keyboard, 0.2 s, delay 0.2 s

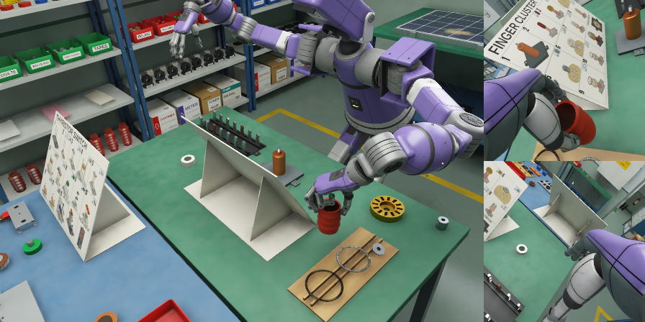R -227 457 1371, 0 100 0, -58 0 -81, 96, tips 15 -12 123, 21 106 124, 4 106 125, -13 107 122. L 174 655 694, 0 100 0, 94 0 -34, 51, tips 15 -13 124, 24 -79 125, 6 -78 125, -11 -42 56. Base. Camera 794, -4 58 81, 100 7 0

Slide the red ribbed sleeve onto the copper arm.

L> x15 B -1 -1 0.0
